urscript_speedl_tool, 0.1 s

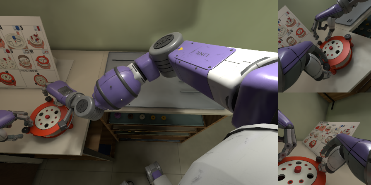R -346 458 244, -66 74 13, -52 -57 64, 30, tips 15 25 124, 24 70 126, 7 70 125, -10 40 66. L -411 465 119, 0 100 1, -25 1 -97, 28, tips 15 -25 124, 24 -68 125, 6 -68 125, -10 -40 66. Base. Head -29 60. Camera 532, 0 86 51, 100 0 0

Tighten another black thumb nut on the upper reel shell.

speedl(in_tool([0.000, 0.000, 0.000, 0.00, 0.00, 0.00]), a=5) # right
rq_move(134) # right
set_thumb([0.000, 0.000, 0.000]) # right
set_index([0.000, 0.000, 0.000]) # right
set_middle([0.000, 0.000, 0.000]) # right
set_ring([0.000, 0.000, 0.000]) # right
speedl(in_tool([0.002, 0.004, -0.001, 0.00, -0.02, -0.95]), a=5) # left
rq_move(181) # left
set_thumb([0.000, 0.000, 0.000]) # left
set_index([0.000, 0.000, 0.000]) # left
set_middle([0.000, 0.000, 0.000]) # left
set_ring([0.000, 0.000, 0.000]) # left
set_base([0.000, 0.000, 0.00])
set_head([0.00, 0.00])
